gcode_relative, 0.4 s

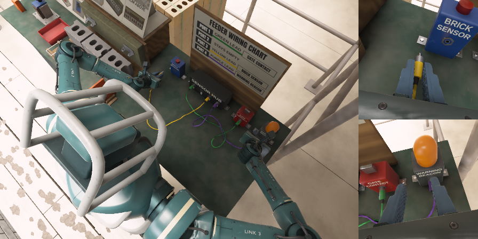R 530 -264 163, 75 1 -66, 1 -100 0, 38. L 518 333 58, 82 10 -56, 12 -99 0, 13. Base. Camera 57 -216 1071, 30 26 -92, 66 -75 0

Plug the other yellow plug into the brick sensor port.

T2 G91 G1 X21.6 Y-34.6 Z1.6 A-0.2 B-0.3 C-5.9 S0.0
